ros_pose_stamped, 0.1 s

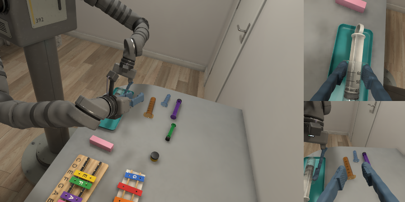R 606 -74 205, 3 93 -36, 93 10 35, 32. L 465 -1 63, 5 -51 -86, -96 -27 11, 30. Camera 879 -593 688, -28 72 -64, 86 49 17
right_pose: {position: {x: 0.6056, y: -0.0743, z: 0.2047}, orientation: {x: -0.472, y: -0.676, z: -0.474, w: 0.308}}
right_gripper: {position: 0.0318}
left_pose: {position: {x: 0.4647, y: -0.0006, z: 0.0634}, orientation: {x: 0.776, y: -0.571, z: 0.177, w: 0.200}}
left_gripper: {position: 0.0305}

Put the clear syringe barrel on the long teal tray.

right_pose: {position: {x: 0.6055, y: -0.0742, z: 0.2047}, orientation: {x: -0.473, y: -0.676, z: -0.475, w: 0.307}}
left_pose: {position: {x: 0.4644, y: -0.0006, z: 0.0554}, orientation: {x: 0.777, y: -0.570, z: 0.179, w: 0.199}}
left_gripper: {position: 0.0229}
